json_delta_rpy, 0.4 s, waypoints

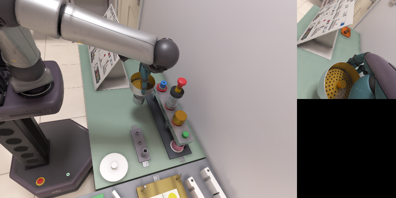R 468 -153 1028, -1 0 -100, 25 97 0, 95, tips 15 -10 123, 21 100 125, 4 99 125, -13 93 122, -28 95 107. Base. Camera 258 -582 1476, 34 56 -75, 93 -31 19

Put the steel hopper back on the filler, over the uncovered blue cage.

{"arm": {"position": {"x": 97.6, "y": 38.0, "z": 61.3}, "rotation": {"roll": 0.0, "pitch": -0.7, "yaw": -1.0}, "grip": 0.83, "thumb": {"thumb_x": -1.2, "thumb_y": 45.1, "thumb_z": 0.1}, "index": {"index_x": -1.0, "index_y": -26.7, "index_z": 1.9}, "middle": {"middle_x": 0.3, "middle_y": -17.1, "middle_z": -0.3}, "ring": {"ring_x": 0.2, "ring_y": -6.7, "ring_z": 0.7}, "little": {"little_x": 0.2, "little_y": 0.7, "little_z": -0.2}}, "base": {"forward": 0.2, "left": -0.6, "turn_left": 0.0}}
